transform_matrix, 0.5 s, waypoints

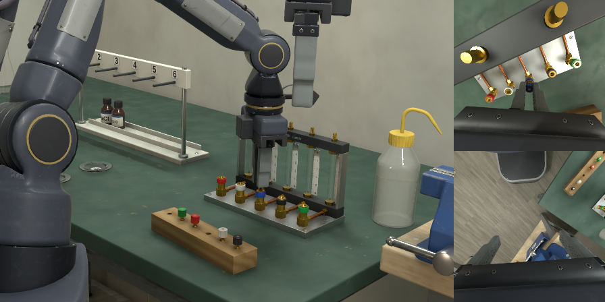R 443 43 326, 0 0 -100, 0 100 0, 110. L 383 451 71, 0 0 -100, 40 -92 0, 12. Camera 438 -739 484, -9 95 -29, 99 11 3
right matrix: -1.000 -0.001 -0.002 0.443 -0.001 1.000 -0.001 0.043 0.002 -0.001 -1.000 0.326; gripper: 0.110
left matrix: 0.918 0.396 -0.001 0.383 0.396 -0.918 -0.002 0.451 -0.002 0.001 -1.000 0.071; gripper: 0.012

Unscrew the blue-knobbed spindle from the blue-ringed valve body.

right matrix: -1.000 -0.001 -0.001 0.443 -0.001 1.000 0.000 0.043 0.001 0.000 -1.000 0.326
left matrix: 0.432 0.902 0.001 0.383 0.902 -0.432 -0.002 0.451 -0.001 0.001 -1.000 0.071; gripper: 0.000
